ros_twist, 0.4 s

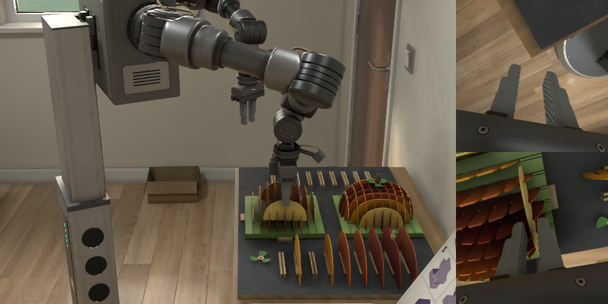R 358 -335 121, 0 1 -100, -40 -91 0, 13. L 454 115 185, 0 0 -100, -92 -40 0, 26. Base. Camera -353 -1663 888, 35 85 -39, 92 -39 -2

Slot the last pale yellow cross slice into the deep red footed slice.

right_twist: {linear: {x: -0.009, y: -0.024, z: 0.029}, angular: {x: 0.00, y: 0.00, z: 0.00}}
right_gripper: {position: 0.013}
left_twist: {linear: {x: 0.000, y: 0.000, z: 0.000}, angular: {x: 0.00, y: 0.00, z: 0.00}}
left_gripper: {position: 0.026}
cmd_vel: {linear: {x: 0.000, y: 0.000}, angular: {z: 0.000}}
